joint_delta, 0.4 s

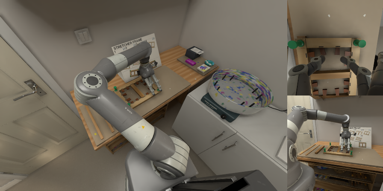R joints -45 62 -86 102 30 91 88, 582 -114 74, -3 -12 -99, -97 -22 6, 46, tips 0 -43 176, 30 124 157, 0 26 178, -30 125 157. Torso joints 707. Camera 12 130 691, 59 -22 -78, -35 -94 0

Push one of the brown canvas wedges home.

R499497504504511493494485t500511500i500499501m500495499r500498502
